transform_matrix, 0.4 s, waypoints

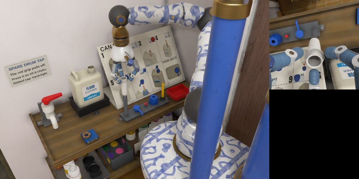R 424 24 217, 0 0 -100, 74 67 0, 39, tips 0 -27 147, 24 14 146, -24 14 146. Base. Camera -275 517 781, 64 -50 -59, -63 -77 -3
matrix: -0.671 0.742 -0.002 0.424 0.742 0.671 -0.001 0.024 0.001 -0.002 -1.000 0.217; gripper: 0.039; thumb: 0.000 -0.027 0.147; index: 0.024 0.014 0.146; middle: -0.024 0.014 0.146
base: 0.000 0.000 0.000

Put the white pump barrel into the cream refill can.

matrix: -0.671 0.742 -0.001 0.423 0.742 0.671 -0.001 0.024 0.000 -0.002 -1.000 0.217; gripper: 0.029; thumb: 0.000 -0.021 0.147; index: 0.020 0.012 0.146; middle: -0.020 0.012 0.147
